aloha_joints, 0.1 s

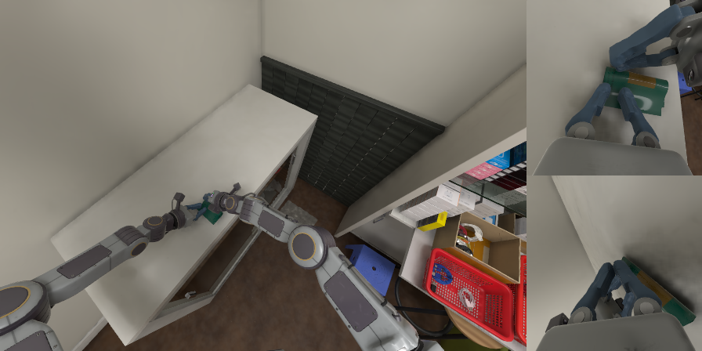R joints 79 -19 48 38 0 -5 22, 514 185 955, 43 71 -55, -28 -47 -84, 0. L joints 90 55 49 93 -1 -6 83, 480 216 937, 53 -56 -64, -72 -69 0, 12. Torso joints 576. Base. Head -6 60. Camera 226 -7 1602, 49 -5 -87, -10 -99 0
[1.572, 0.954, 0.848, 1.621, -0.022, -0.096, 1.454, 0.16, 1.380, -0.323, 0.841, 0.667, 0.002, -0.086, 0.392, 0.00, 0.576, 0.000, 0.000, 0.000, -0.101, 1.052]

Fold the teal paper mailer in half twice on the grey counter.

[1.569, 0.952, 0.847, 1.620, -0.023, -0.094, 1.452, 0.16, 1.247, -0.413, 0.804, 0.394, -0.025, -0.222, 0.353, 0.00, 0.576, 0.000, 0.000, 0.000, -0.103, 1.052]
